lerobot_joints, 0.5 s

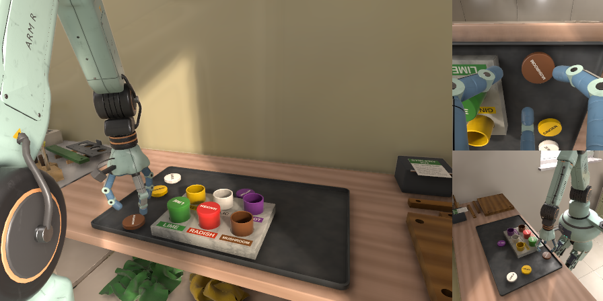R joints -24 18 124 -8 31 -29, 346 158 915, 1 -1 -100, 50 87 -1, 69, tips 0 -42 147, 37 22 147, -37 22 147. Torso joints 278. Base. Camera -128 -295 1267, 86 37 -35, 38 -92 -5
{"j1.pos": -24.1, "j2.pos": 18.4, "j3.pos": 124.1, "j4.pos": -7.6, "j5.pos": 30.6, "j6.pos": -29.4, "grip.pos": 49, "thumb_x.pos": 0.0, "thumb_y.pos": -42.4, "thumb_z.pos": 146.6, "index_x.pos": 36.9, "index_y.pos": 21.7, "index_z.pos": 146.8, "middle_x.pos": -37.1, "middle_y.pos": 21.5, "middle_z.pos": 146.9, "t1.pos": 277.7, "forward.pos": 0.0, "left.pos": 0.0, "turn_left.pos": 0.0}

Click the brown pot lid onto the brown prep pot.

{"j1.pos": -26.0, "j2.pos": 22.2, "j3.pos": 124.0, "j4.pos": -8.1, "j5.pos": 26.8, "j6.pos": -26.9, "grip.pos": 49, "thumb_x.pos": 0.0, "thumb_y.pos": -43.0, "thumb_z.pos": 146.1, "index_x.pos": 37.4, "index_y.pos": 21.8, "index_z.pos": 146.1, "middle_x.pos": -37.5, "middle_y.pos": 22.2, "middle_z.pos": 146.4, "t1.pos": 277.7, "forward.pos": 0.1, "left.pos": 0.0, "turn_left.pos": 0.0}
